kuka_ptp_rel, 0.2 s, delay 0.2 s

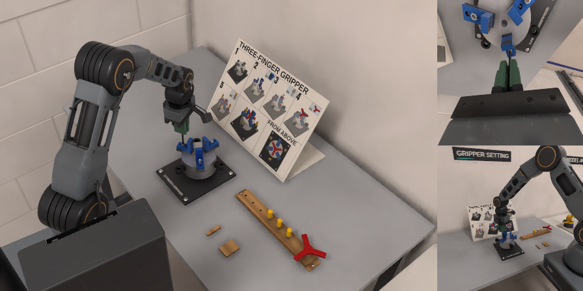R joints 56 31 103 0 46 90, 318 -378 180, 0 0 -100, -57 82 0, 4. Torso joints 564. Base. Camera -637 24 1162, 61 -34 -72, -49 -87 -1

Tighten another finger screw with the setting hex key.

PTP_REL {A1 0.02, A2 -0.15, A3 0.04, A4 0.05, A5 0.05, A6 24.29}
GRIP(0.0)
